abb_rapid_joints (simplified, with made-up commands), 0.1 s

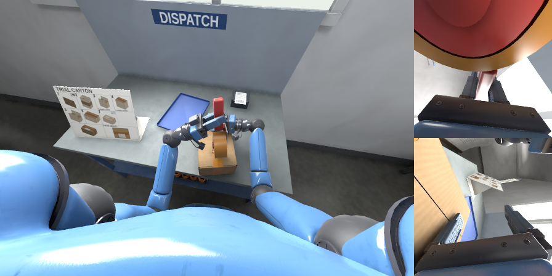R joints -4 16 91 80 -84 17, 547 35 174, 9 99 -14, 1 14 99, 93. L joints -6 -4 125 103 -58 -52, 439 -9 352, 26 -86 43, 95 16 -25, 26. Torso joints 584. Base. Camera 98 8 736, 53 6 -84, 11 -99 0
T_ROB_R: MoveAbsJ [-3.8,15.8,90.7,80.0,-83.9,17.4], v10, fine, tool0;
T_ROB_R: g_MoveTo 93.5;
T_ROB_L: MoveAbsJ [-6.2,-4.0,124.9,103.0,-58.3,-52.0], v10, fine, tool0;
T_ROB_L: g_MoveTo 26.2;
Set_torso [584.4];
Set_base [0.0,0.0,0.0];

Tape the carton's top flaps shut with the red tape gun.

T_ROB_R: MoveAbsJ [2.2,17.3,89.5,81.7,-89.6,17.1], v300, fine, tool0;
T_ROB_L: MoveAbsJ [-4.8,0.2,120.0,102.4,-58.9,-50.1], v200, fine, tool0;
T_ROB_L: g_MoveTo 0.0;
Set_base [-0.2,0.1,0.0];
